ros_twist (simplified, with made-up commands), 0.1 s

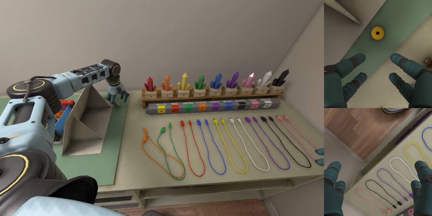R 431 -339 274, 0 0 -100, 24 97 0, 112, tips 19 -66 131, 19 66 131, -19 66 131, -19 -66 131. L 515 517 94, 2 8 -100, 95 -32 -1, 38, tips 19 27 131, 19 -27 131, -19 -27 131, -19 27 131. Base. Head 27 45. Camera 126 37 603, 63 32 -71, 45 -89 0

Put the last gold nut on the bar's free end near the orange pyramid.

right_twist: {linear: {x: 0.000, y: 0.000, z: 0.000}, angular: {x: 0.00, y: 0.00, z: 0.00}}
right_gripper: {position: 0.112}
right_thumb: {thumb_x: 0.000, thumb_y: 0.000, thumb_z: 0.000}
right_index: {index_x: 0.000, index_y: 0.000, index_z: 0.000}
right_middle: {middle_x: 0.000, middle_y: 0.000, middle_z: 0.000}
right_ring: {ring_x: 0.000, ring_y: 0.000, ring_z: 0.000}
left_twist: {linear: {x: 0.030, y: 0.064, z: -0.084}, angular: {x: -0.21, y: 0.05, z: 0.57}}
left_gripper: {position: 0.038}
left_thumb: {thumb_x: 0.000, thumb_y: 0.000, thumb_z: 0.000}
left_index: {index_x: 0.000, index_y: 0.000, index_z: 0.000}
left_middle: {middle_x: 0.000, middle_y: 0.000, middle_z: 0.000}
left_ring: {ring_x: 0.000, ring_y: 0.000, ring_z: 0.000}
cmd_vel: {linear: {x: 0.000, y: 0.000}, angular: {z: 0.00}}
head: {pan: 0.00, tilt: 0.00}
